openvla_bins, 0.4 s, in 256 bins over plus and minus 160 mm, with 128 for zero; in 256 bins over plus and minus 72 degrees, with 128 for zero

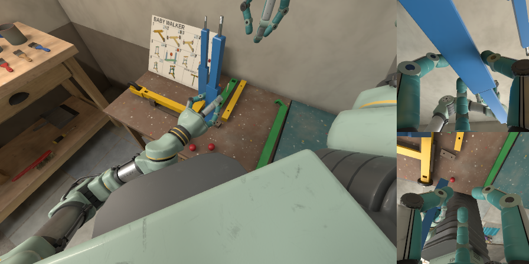R 157 -262 389, 0 52 86, 73 58 -35, 32, tips 0 -25 147, 20 12 147, -21 12 147. L 51 -100 490, 62 -67 40, -78 -54 32, 47, tips 0 37 147, 24 -16 145, -23 -16 145. Base. Camera 648, 0 -51 -86

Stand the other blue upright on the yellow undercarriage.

130 130 126 128 128 128 58 128 128 128 128 128 128 128 128 128 129 130 126 128 128 128 57 128 128 128 128 128 128 128 128 128 164 165 144
